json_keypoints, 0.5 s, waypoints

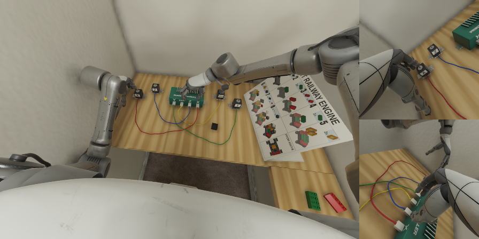R 606 30 111, 1 13 -99, -22 97 12, 51, tips 13 16 134, 26 83 135, 6 83 135, -11 43 72. L 558 353 121, 0 0 -100, -100 0 0, 104, tips 9 10 133, 25 -112 135, 6 -113 135, -11 -113 131. Camera 124 12 663, 52 9 -85, 17 -99 0
{"right": {"points": [604.1, 15.0, 230.1, 613.6, -3.7, 106.8, 598.0, 64.6, 115.4], "thumb": [13.0, 16.4, 134.0], "index": [25.8, 83.1, 135.3], "middle": [6.5, 83.3, 135.1], "ring": [-10.8, 43.4, 71.6]}, "left": {"points": [558.6, 352.6, 241.4, 496.5, 352.5, 121.5, 620.2, 352.5, 121.3], "thumb": [8.8, 9.9, 133.1], "index": [24.9, -112.5, 134.8], "middle": [6.4, -112.5, 135.3], "ring": [-11.4, -113.1, 131.3]}}

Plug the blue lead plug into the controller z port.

{"right": {"points": [601.8, 15.3, 275.2, 610.2, -2.1, 152.0, 595.0, 63.8, 160.5], "thumb": [12.9, 18.8, 134.0], "index": [25.9, 83.3, 135.4], "middle": [6.7, 83.7, 135.0], "ring": [-10.7, 43.0, 71.0]}, "left": {"points": [558.8, 352.9, 241.3, 496.7, 352.7, 121.4, 620.4, 352.7, 121.2]}}
